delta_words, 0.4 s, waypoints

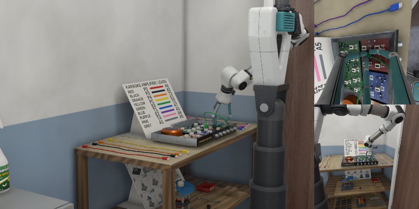R 307 459 2390, -19 91 38, 32 42 -85, 11, tips 0 -5 200, 13 7 200, -13 8 200. Base. Camera 1345, 0 15 99, 100 0 0

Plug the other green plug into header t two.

R up 9 close 11t500506496i487493495m514493494
